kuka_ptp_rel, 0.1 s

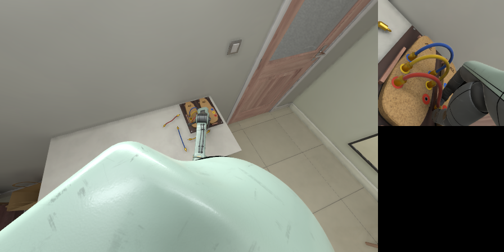R joints -37 9 89 -8 -55 -13, 566 331 872, 27 -15 -95, 68 73 7, 0, tips 19 42 148, 21 70 150, 8 53 81, -13 49 72. Torso joints 758. Base. Head 43 60. Camera 79 45 1721, 37 34 -87, 68 -74 0

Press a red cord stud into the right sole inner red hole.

SET_thumb({thumb_x 0.6, thumb_y 1.0, thumb_z 0.3})
SET_middle({middle_x 0.0, middle_y 0.1, middle_z -1.5})
SET_ring({ring_x 0.0, ring_y 0.3, ring_z -1.8})
